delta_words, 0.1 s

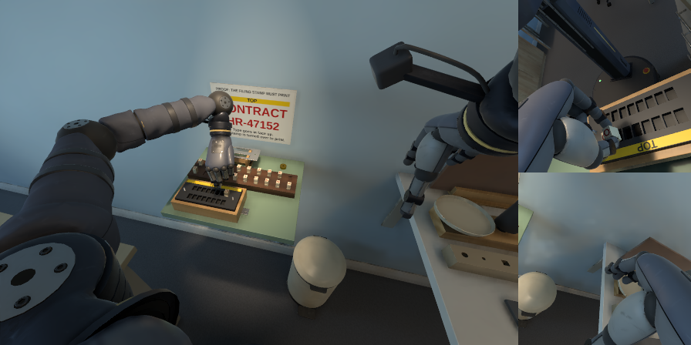R 227 224 217, 0 100 0, 52 0 85, 96, tips 15 -12 123, 21 106 124, 4 106 125, -13 107 122, -28 104 102. L -123 455 443, 1 100 0, 2 0 100, 3, tips 15 -34 124, 16 -59 125, 6 -44 67, -10 -41 60, -22 -41 54. Camera 1352, 0 69 73, 100 0 0

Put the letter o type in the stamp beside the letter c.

R up 1 tipaway 0 L right 6 down 11 near 9 cw 11 close 3t501495499i500506498m500500500r500500500l500500500
